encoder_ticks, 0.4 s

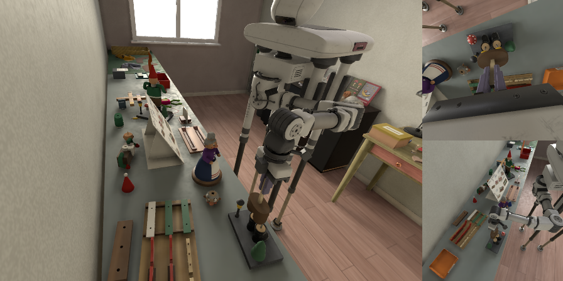R joints -94 100 80 102 -101 -97 13, 607 332 261, 0 1 -100, 38 92 1, 9. Torso joints 685. Base. Camera 1049 553 716, -56 -62 -55, -78 62 9
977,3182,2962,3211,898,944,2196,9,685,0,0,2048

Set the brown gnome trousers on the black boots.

967,3179,2961,3217,901,944,2200,7,685,0,0,2048
